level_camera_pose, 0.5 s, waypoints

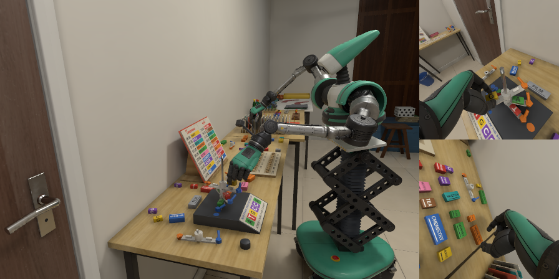R 311 382 1927, -9 94 33, -97 -1 -23, 16, tips 15 25 124, 16 69 125, 6 43 74, -10 40 66, -21 39 59. L 65 380 881, -29 93 21, 60 1 80, 5, tips 15 -33 124, 15 -61 126, 7 -45 63, -10 -42 56, -22 -41 51. Base. Camera 519, -1 25 97, 100 4 0
R578596732491594533403499477016t500500500i500500500m500500500r500500500l500500500 L516595470471593521560501580005t500500500i500500500m500500500r500500500l500500500 B500500500

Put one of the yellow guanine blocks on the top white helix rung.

R578596732491594533403499477017i500499500l499500500 L516595471470594519557502582000t500488496i502511497m500500501l501501500
